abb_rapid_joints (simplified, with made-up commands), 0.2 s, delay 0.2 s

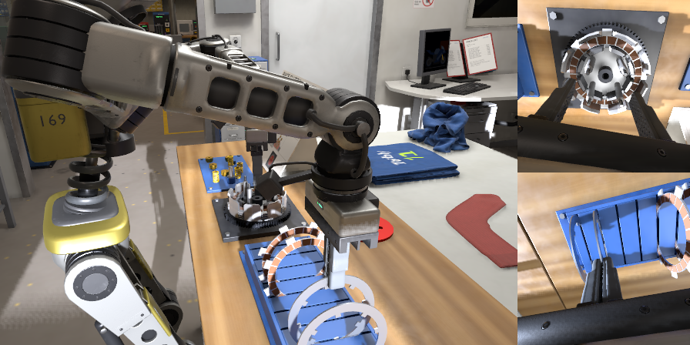R joints 42 117 -58 105 107 -73 1, 247 -557 146, 0 0 -100, 18 98 0, 1. L joints 94 -6 -97 91 -86 82 -106, 333 -116 114, 0 -1 -100, 38 93 -1, 73. Torso joints 434. Base. Camera -13 -915 468, 37 85 -37, 91 -41 -2
T_ROB_R: MoveAbsJ [41.8,117.3,-58.4,104.8,106.8,-72.7,1.1], v10, fine, tool0;
T_ROB_R: g_MoveTo 1.3;
T_ROB_L: MoveAbsJ [94.5,-5.6,-96.9,91.3,-86.0,82.0,-105.6], v10, fine, tool0;
T_ROB_L: g_MoveTo 72.8;
Set_torso [433.7];
Set_base [0.0,0.0,0.0];

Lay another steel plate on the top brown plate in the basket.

T_ROB_R: MoveAbsJ [42.4,120.1,-47.6,102.6,111.1,-84.4,0.2], v300, fine, tool0;
T_ROB_R: g_MoveTo 0.1;
T_ROB_L: MoveAbsJ [96.1,-4.2,-91.1,93.3,-84.8,80.0,-108.2], v150, fine, tool0;
Set_base [-0.1,0.0,0.0];
